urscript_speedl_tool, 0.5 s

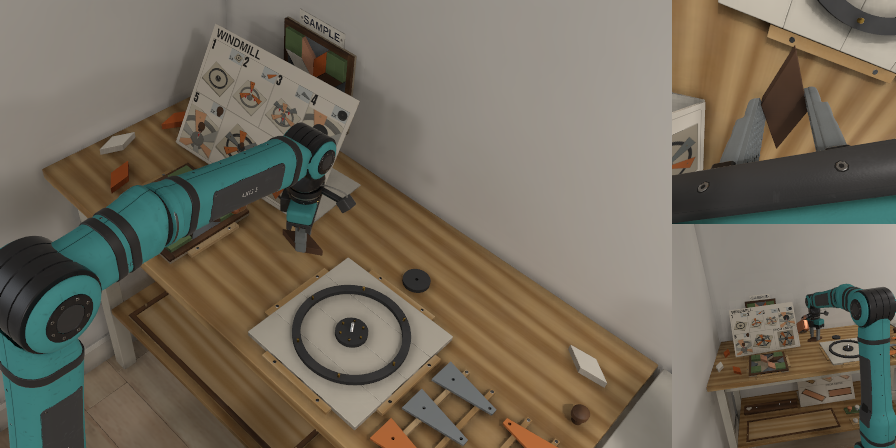R 6 1079 1017, 0 100 0, -19 0 -98, 37. Camera 1176, 5 71 70, 100 -7 0

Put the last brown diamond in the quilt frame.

speedl(in_tool([-0.266, -0.085, 0.003, -0.01, 0.01, -0.17]), a=5)
rq_move(183)
